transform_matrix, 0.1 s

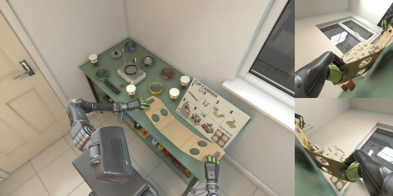R 495 -217 116, 74 47 -48, 28 44 85, 0, tips 16 38 124, 22 49 125, 5 50 125, -12 47 122, -27 48 109. L 498 284 113, 74 -49 -46, -25 44 -86, 0, tips 16 -40 124, 24 -51 125, 4 -51 125, -13 -47 122, -26 -48 109. Base. Camera -12 -273 1266, 40 43 -81, 71 -70 -3
right matrix: -0.614 0.278 0.739 0.495 0.766 0.438 0.471 -0.217 -0.193 0.855 -0.482 0.116; gripper: 0.000; thumb: 0.016 0.038 0.124; index: 0.022 0.049 0.125; middle: 0.005 0.050 0.125; ring: -0.012 0.047 0.122; little: -0.027 0.048 0.109
left matrix: -0.627 -0.247 0.739 0.498 -0.752 0.439 -0.492 0.284 -0.203 -0.864 -0.461 0.113; gripper: 0.000; thumb: 0.016 -0.040 0.124; index: 0.024 -0.051 0.125; middle: 0.004 -0.051 0.125; ring: -0.013 -0.047 0.122; little: -0.026 -0.048 0.109
base: 0.000 0.000 0.000

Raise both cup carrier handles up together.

right matrix: -0.604 0.219 0.766 0.491 0.738 0.515 0.435 -0.211 -0.299 0.829 -0.473 0.113; thumb: 0.018 0.067 0.110; index: 0.019 0.032 0.117; middle: 0.005 0.043 0.122; little: -0.026 0.047 0.108
left matrix: -0.617 -0.187 0.765 0.495 -0.726 0.509 -0.462 0.277 -0.303 -0.840 -0.450 0.110; thumb: 0.017 -0.063 0.114; index: 0.020 -0.038 0.119; middle: 0.004 -0.045 0.121; little: -0.025 -0.046 0.108
